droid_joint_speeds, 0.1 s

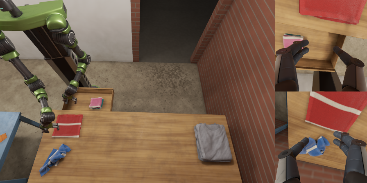R joints -22 23 76 -43 -99 -86, 605 -101 970, 10 -2 -99, -21 98 -4, 65, tips 0 -42 145, 12 41 146, -12 41 147. L joints -22 -20 114 41 -78 98, 331 37 909, 12 -8 -99, -15 -99 6, 65, tips 0 42 146, 12 -41 147, -12 -41 147. Torso joints 764. Base. Camera 1040 579 2293, -45 10 -89, 20 98 0

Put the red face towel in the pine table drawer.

[-0.04, 0.38, -0.80, 0.16, -0.18, 0.73, 0.48, 0.000, 0.000, 0.000, 0.000, 0.000, 0.000, 0.000, 0.000, 0.000, -0.14, 0.34, -0.19, -0.12, -0.04, 0.13, 0.48, 0.000, 0.000, 0.000, 0.000, 0.000, 0.000, 0.000, 0.000, 0.000, 0.000, 0.000, 0.000, 0.00]
